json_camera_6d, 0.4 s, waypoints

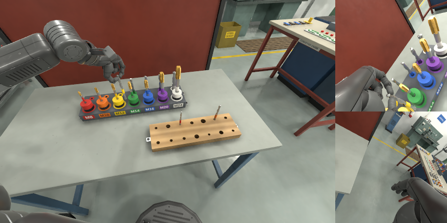R 558 8 217, 1 66 75, 18 -74 65, 96, tips 15 -12 123, 21 106 124, 4 106 125, -13 107 122, -28 104 102. L -195 -128 549, 4 61 79, -30 76 -57, 0, tips 18 -35 106, 20 -55 108, 7 -45 63, -10 -43 56, -22 -41 51. Base. Head 11 46. Camera 527, -1 -66 -75
{"right": {"position": [0.558, 0.008, 0.217], "rotation": [-0.983, -0.133, 0.126, 0.183, -0.741, 0.646], "gripper": 0.096, "thumb": [0.015, -0.012, 0.123], "index": [0.021, 0.106, 0.124], "middle": [0.004, 0.106, 0.125], "ring": [-0.013, 0.107, 0.122], "little": [-0.028, 0.104, 0.102]}, "left": {"position": [-0.195, -0.128, 0.549], "rotation": [0.953, 0.218, -0.212, -0.302, 0.762, -0.573], "gripper": 0.000, "thumb": [0.018, -0.035, 0.106], "index": [0.020, -0.055, 0.108], "middle": [0.007, -0.045, 0.063], "ring": [-0.010, -0.043, 0.056], "little": [-0.022, -0.041, 0.051]}, "base": [0.000, 0.000, 0.000], "head": [0.183, 0.806]}

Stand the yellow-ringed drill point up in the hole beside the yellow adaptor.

{"right": {"position": [0.558, 0.008, 0.217], "rotation": [-0.983, -0.132, 0.126, 0.183, -0.741, 0.647], "gripper": 0.096, "thumb": [0.015, -0.012, 0.123], "index": [0.021, 0.106, 0.124], "middle": [0.004, 0.106, 0.125], "ring": [-0.013, 0.107, 0.122], "little": [-0.028, 0.104, 0.102]}, "left": {"position": [-0.244, -0.187, 0.595], "rotation": [0.997, 0.049, -0.053, -0.071, 0.797, -0.599], "gripper": 0.000, "thumb": [0.019, -0.044, 0.102], "index": [0.021, -0.047, 0.103], "middle": [0.007, -0.045, 0.063], "ring": [-0.011, -0.043, 0.055], "little": [-0.022, -0.041, 0.051]}, "base": [0.000, 0.000, 0.000], "head": [0.184, 0.806]}
